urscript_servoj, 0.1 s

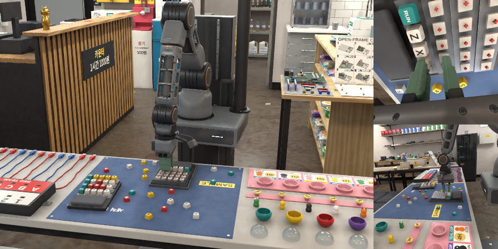R joints 3 32 131 1 17 -99, 384 -16 41, -1 0 -100, 100 9 -1, 21. Torso joints 463. Base. Camera 1700 435 651, -91 -26 -31, -28 96 0
servoj([0.0496, 0.5605, 2.2909, 0.0122, 0.3006, -1.7209])
rq_move(198)
set_torso([0.463])
set_base([0.000, 0.000, 0.0000])

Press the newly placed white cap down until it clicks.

servoj([0.0490, 0.5407, 2.3066, -0.0082, 0.2939, -1.7000])
rq_move(200)
set_torso([0.461])
set_base([0.000, 0.000, 0.0002])
